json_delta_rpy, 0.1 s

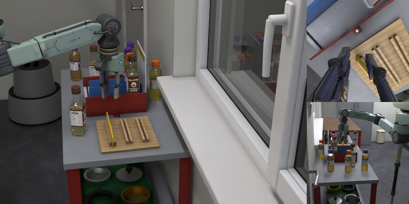R 577 -357 112, 0 1 -100, 65 -76 0, 28. Base. Camera 61 -1822 816, 38 82 -43, 91 -42 0

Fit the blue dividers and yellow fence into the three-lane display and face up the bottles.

{"arm": {"position": {"x": -10.5, "y": -23.6, "z": -6.6}, "rotation": {"roll": 0.1, "pitch": 0.0, "yaw": 7.5}}}
